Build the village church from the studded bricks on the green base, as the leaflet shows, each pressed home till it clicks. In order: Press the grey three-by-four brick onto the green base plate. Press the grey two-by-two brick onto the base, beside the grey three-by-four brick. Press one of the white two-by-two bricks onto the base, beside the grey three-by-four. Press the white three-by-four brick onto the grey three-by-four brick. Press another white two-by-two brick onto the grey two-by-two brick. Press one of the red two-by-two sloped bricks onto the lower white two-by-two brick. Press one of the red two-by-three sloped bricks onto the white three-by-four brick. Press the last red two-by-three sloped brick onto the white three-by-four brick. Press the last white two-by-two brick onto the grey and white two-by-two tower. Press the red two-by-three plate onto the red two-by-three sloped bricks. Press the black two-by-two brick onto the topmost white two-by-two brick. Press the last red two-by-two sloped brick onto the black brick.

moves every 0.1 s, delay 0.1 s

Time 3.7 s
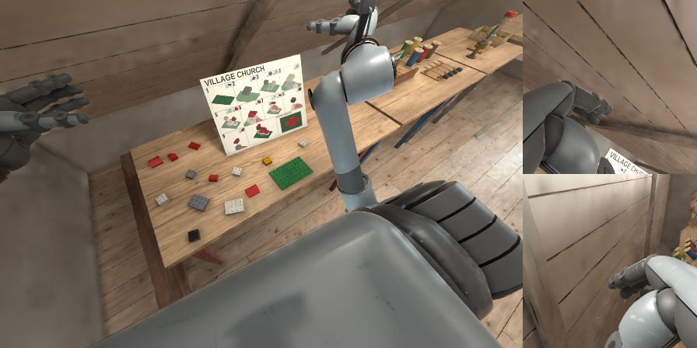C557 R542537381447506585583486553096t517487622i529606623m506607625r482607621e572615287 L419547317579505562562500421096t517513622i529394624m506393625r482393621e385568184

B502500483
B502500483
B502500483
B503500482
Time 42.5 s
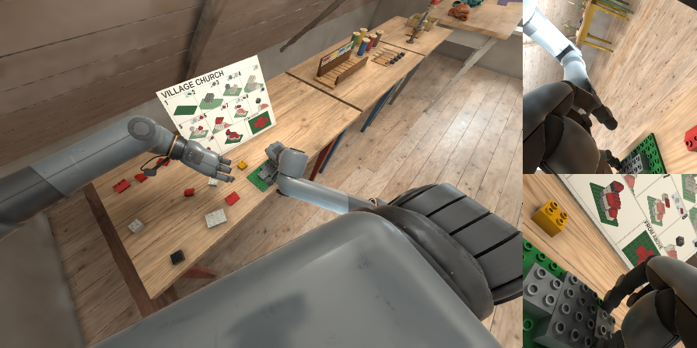C557 R517644357522594527447488584013t515525623i525564625m506545564r486543556e597604278 L471614327538584539416514553036t517489624i527418625m506456575r487460566e385564252

R501511500t509536486
R501510501
R501510500
hold
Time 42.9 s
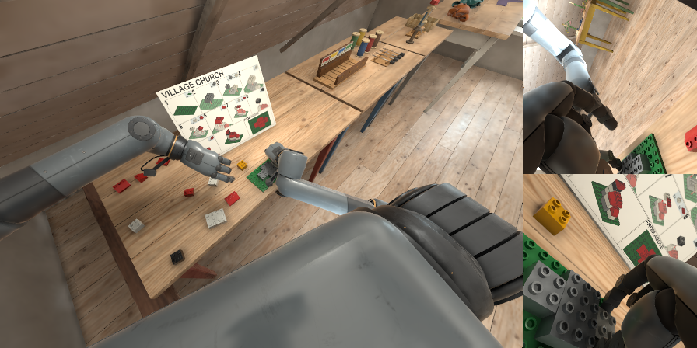C557 R517645357522593528447488584013t515525623i525564624m506545564r486543556e596604278 L471614327538584539416514553036t517489624i527418625m506456575r487460566e385564252

hold
R501506501t505519495i498481493e503498502 L497506494500503500500t500507500i501494500
R501503501t501500500i500499500 L493513485500506500500t500508500i501492500
R501501500t500499500i500501500 L489521475500512501500
R501500500500500500500t500499500i500502500 L486527466501517501500
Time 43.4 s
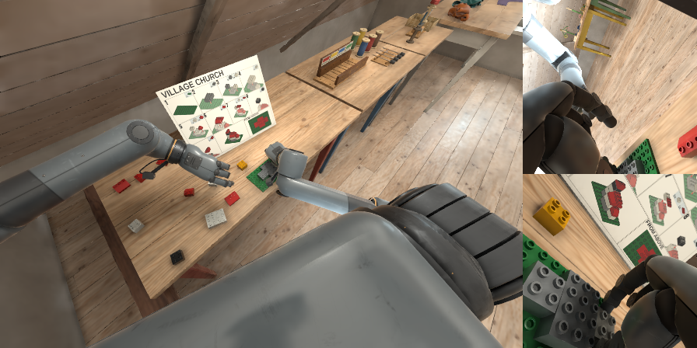C557 R517645357522594527447489584016t515523623i525565625m506545564r486543556e597603278 L469617322540584537420513558045t517496624i527412625m506456575r487460566e384566248

R500499500t500499500i500502500 L485531461501521501500e497508488
R500496500t500498500i500502500 L485532461501522501500e498506491
R500488500t501493500i501508500m500499504r500499504 L487530469501518501500
R502480501t501489500i501513500m500499507r500498506 L491526477500512500500
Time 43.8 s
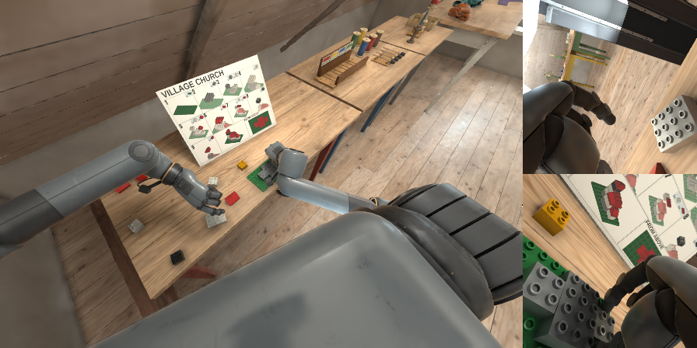C557 R517643357522594527447488584019t515521623i525569625m506545564r486543557e598603278 L463631305549584525441510580048t517497624i527410625m506456575r487460566e383569243

R512472507502499501500t501490500i501512500m500499507r500498507 L495520486500507500500
R525468515505499503500t501494500m500500506r500499505 L498513494500504501500
R536473521507499504500t501498500m500500504r500500504 L500506499
R543479526508499505500 L501502500
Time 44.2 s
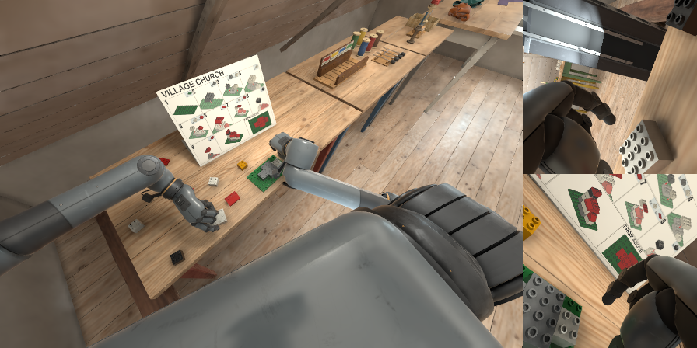C557 R525631361519593532446483583036t516510623i527581625m506543572r487540564e605595276 L461639299551584520449510586048t517497624i527410625m506456575r487460566e384572242

R546482528509498505500m500500502r500500502 L500500500500500500500
R546484528510498505500e518478479
R546484528509499505500
R545485527508499505500
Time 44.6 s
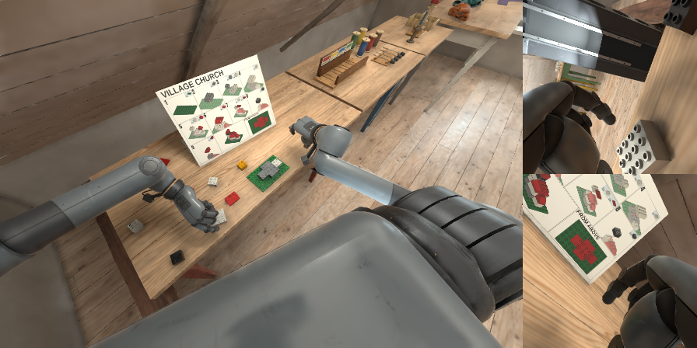C557 R544623374511589544446468578036t517510623i527582625m506543575r487540567e614585267 L461639299551584520449510586048t517497624i527410625m506456575r487460566e384572242

R538488523507499504500
R529491518505500502500
R519494512503500501500
R512496507502500501500
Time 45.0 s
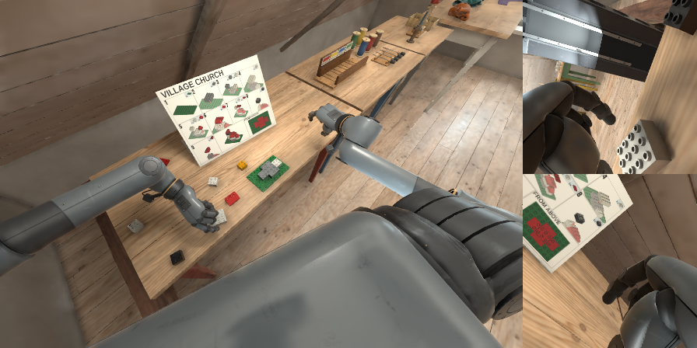C557 R559618384505585552447459574036t517510623i527582625m506543575r487540567e616581265 L461639299551584520449510586048t517497624i527410625m506456575r487460566e384572242

R506498503
hold
hold
R499500500
L500501500t500499500i500503500
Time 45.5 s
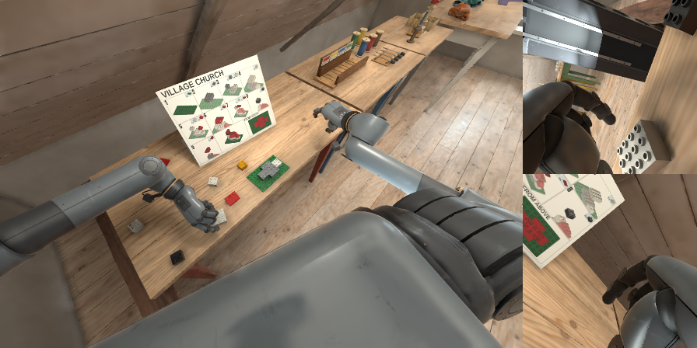C557 R561617385505585553447457573036t517510623i527582625m506543575r487540567e616581265 L461639299551584520449510586048t517497624i527410625m506456575r487460566e384572242

L500504500t500497500i499505500
L501508500
L501510500t500497500i500505500
L500511500t500497500i500505500
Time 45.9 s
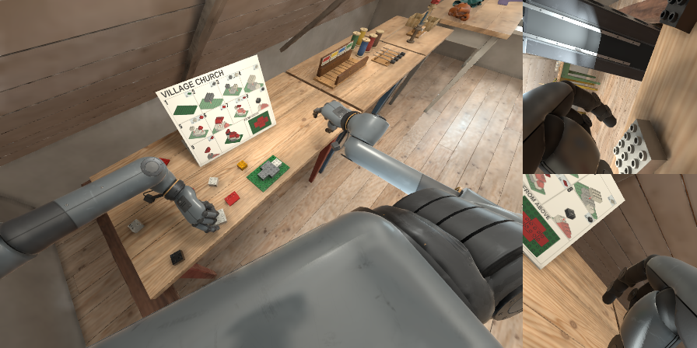C557 R561617385505585553447457573036t517510623i527582625m506543575r487540567e616581265 L462641300551584520449510586043t517495624i527415625m506456575r487460566e385573242

L500509500i500505500
L500506500t500498500i500505500
L500503500t500498500i500505500
Lt500498500i500505500
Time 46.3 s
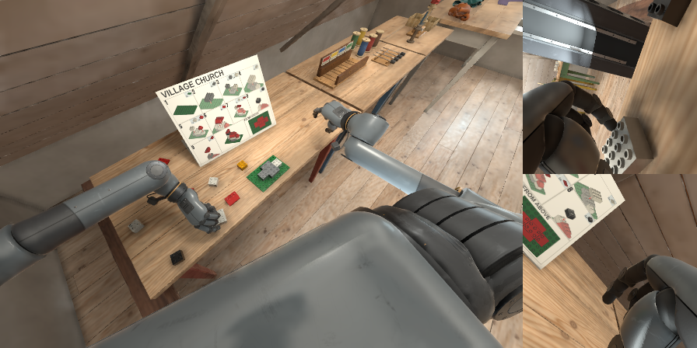C557 R561617385505585553447457573036t517510623i527582625m506543575r487540567e616581265 L461645300551584520449510586038t517492624i526421625m506456575r487460566e385575243

Lt500498500i500505500
L500500500t500497500i500505500
Lt500497500i500505500
Lt500496500i500505500
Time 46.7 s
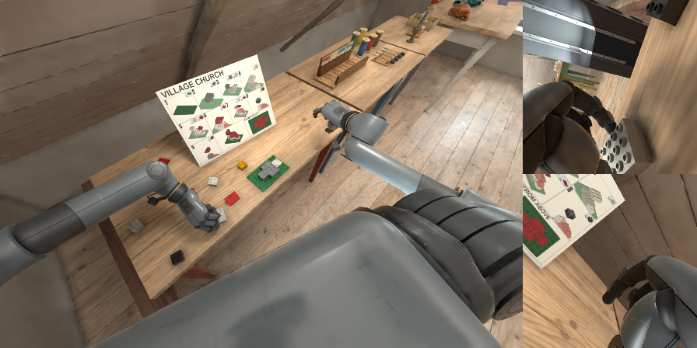C557 R561617385505585553447457573036t517510623i527582625m506543575r487540567e616581265 L461645300551584520449510586032t517490624i526427625m506456575r487460566e385575243

Lt500500499i500501500
Lt501486499i499513497m500500499r500500499
Lt502472495i498526491m500500497r500500497
Lt503461491i497535485
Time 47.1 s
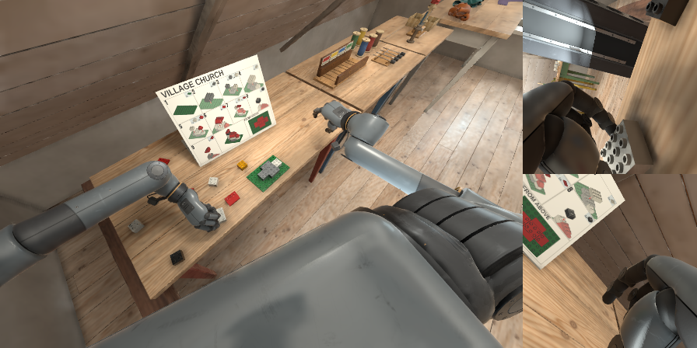C557 R561617385505585553447457573036t517510623i527582625m506543575r487540567e616581265 L461645300551584520449510586029t517488623i526430625m506456574r487460566e385575243

L500498500500499500500i497534485m500500497r500500497
L502490501500496500500t506461489i497536484m500500497r500500497e496492498
L505481504500492500500t509461489m500500497r500500497
L514477513500483500500m500500497r500500497
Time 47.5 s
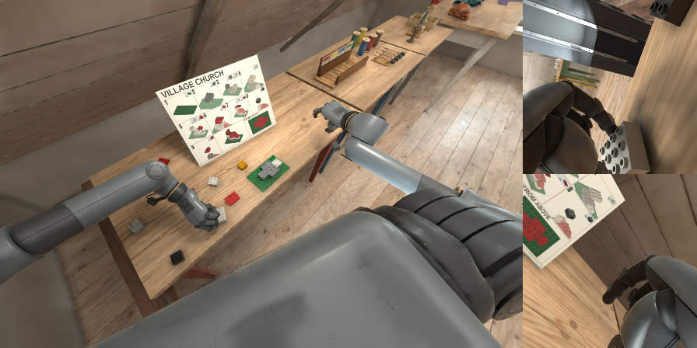C557 R561617385505585553447457573036t517510623i527582625m506543575r487540567e616581265 L462642300550584522446510583026t512486623i526430625m506456570r487460562e384572242

L524477523500474500500
L529482528500470500500m500500497r500499497
L530488529500468500500e500494506
L528492526501469500500t509462489i497537483m500500497
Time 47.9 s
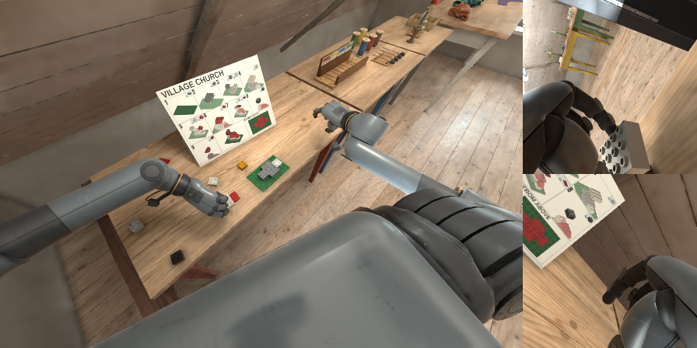C557 R561617385505585553447457573036t517510623i527582625m506543575r487540567e616581265 L472633311537584539418510557026t513486623i526430625m506456567r487459558e383570243

L524494523501471500500t510462489m500500497r500499499
L522494521501473499500
L523494519501476499500e511526503
L523494518501477499500e520548496
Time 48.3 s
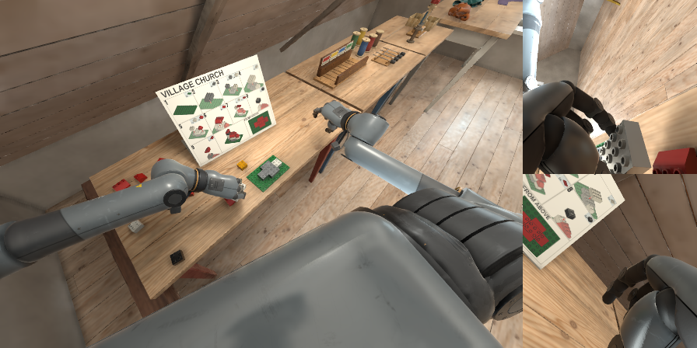C557 R561617385505585553447457573036t517510623i527582625m506543575r487540567e616581265 L481631322518584550402510518027t515486624i526430625m506456563r487458557e386573246

L524494522502473500500
L526494527502468500500
L528493530501466500500
L529493531501465500500
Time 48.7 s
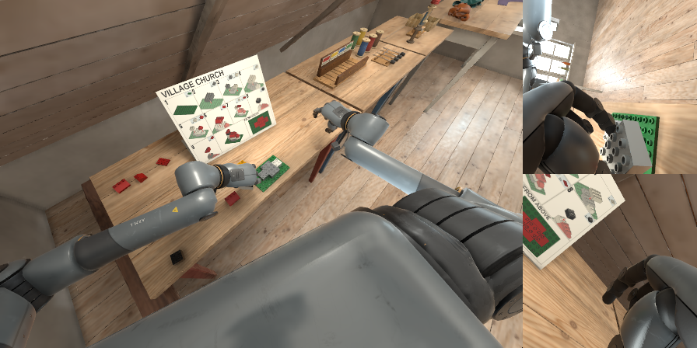C557 R561617385505585553447457573036t517510623i527582625m506543575r487540567e616581265 L492628332496584553403510477027t516486624i526430625m506456563r487458557e405598248

L531494533502465500500
L533496535502466500500
L530504531501470500500
L524512524501476501500e549498519
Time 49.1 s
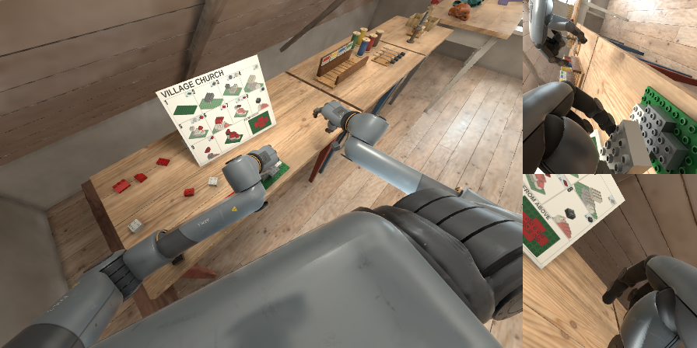C557 R561617385505585553447457573036t517510623i527582625m506543575r487540567e616581265 L504627346472585545426511433027t516486624i526430625m506456563r487458557e435608256

L515515515501485501500e527495514
L506514506501493500500e511498504
L500510501501498500500
hold
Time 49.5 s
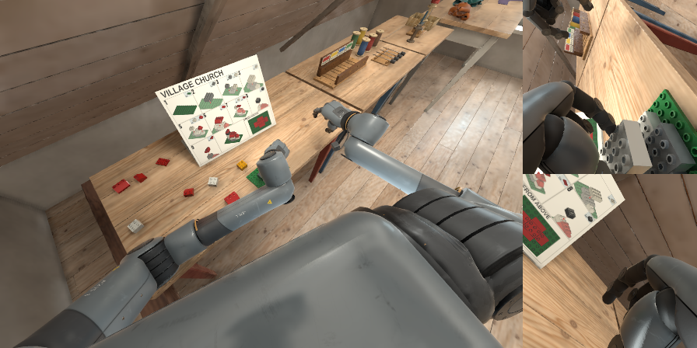C557 R561617385505585553447457573036t517510623i527582625m506543575r487540567e616581265 L509633351463584539441511420027t516486624i526430625m506456563r487458557e442607259

hold
hold
L501505499500499500500
L502510498500498499500e499499502
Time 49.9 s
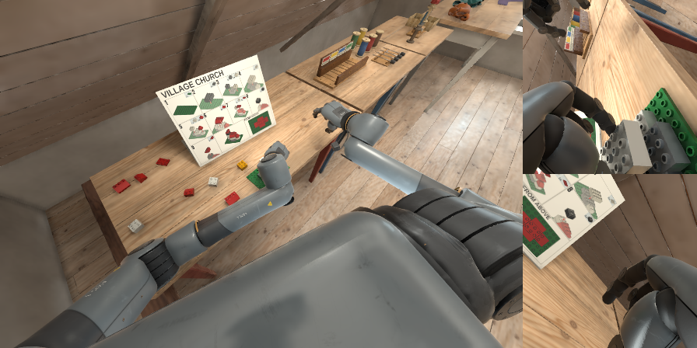C557 R561617385505585553447457573036t517510623i527582625m506543575r487540567e616581265 L509634351463584539441511420027t516486624i526430625m506456563r487458557e442608259

L503510498500498499500e497497504
L501507499500498499500t509461489m500499500r500499499e497497504
L500505499e498498502
L500503499
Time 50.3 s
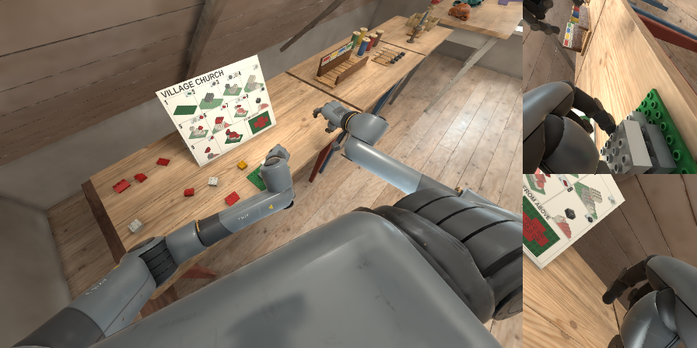C557 R561617385505585553447457573036t517510623i527582625m506543575r487540567e616581265 L510638350463584538443512418027t517486624i526430625m506455563r486458556e441606261

L500502499
L500502500
L500502500
hold
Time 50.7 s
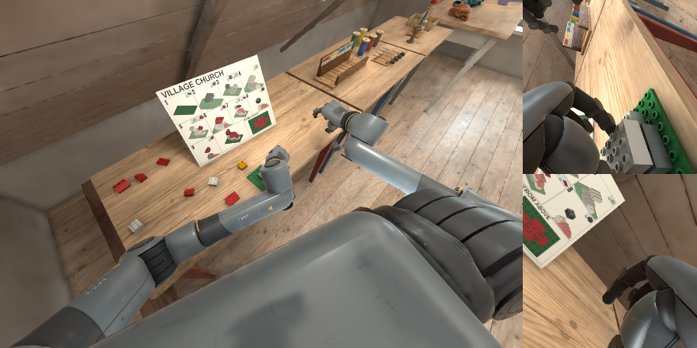C557 R561617385505585553447457573036t517510623i527582625m506543575r487540567e616581265 L510638350463584538443512419027t517486624i526430625m506455563r486457556e441606261

L499502500
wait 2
L499501500
L499499500500500501500
L499499500501501501500
L499500500
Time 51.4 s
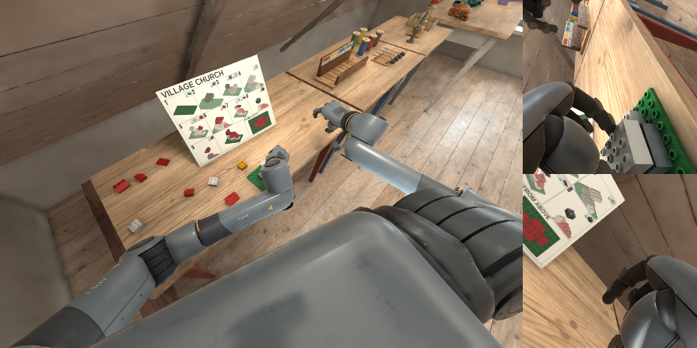C557 R561617385505585553447457573036t517510623i527582625m506543575r487540567e616581265 L510638350462584539443512419028t518487624i526430625m506455563r486457556e441606261

L499501500
L499503500
hold
hold
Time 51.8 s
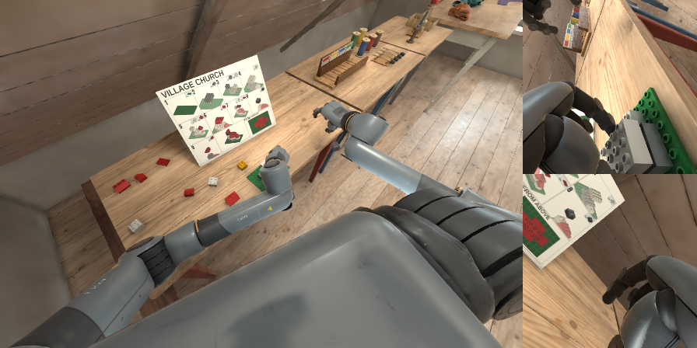C557 R561617385505585553447457573036t517510623i527582625m506543575r487540567e616581265 L510638350462584540442512419028t517486624i526430625m506455563r486457556e441606261

L499499501
L499497501
L500498500500501502500
R500499500 L500500500500502502500
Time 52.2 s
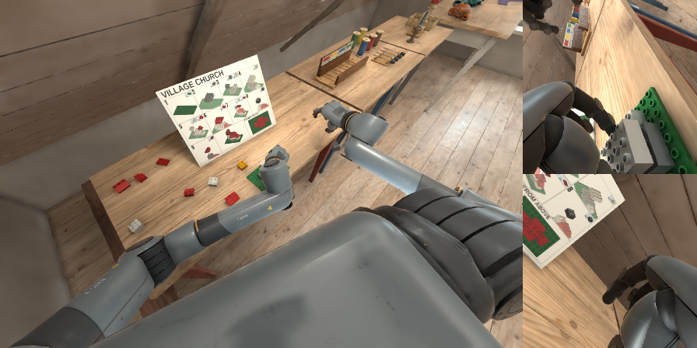C557 R561617385505585553447457573036t517510623i527582625m506543575r487540567e616581265 L510638350462583539442511419028t518487624i526430625m506455563r486457556e441606261

L500501500500502501500
L500501500
L500502500t505461488
L500502500
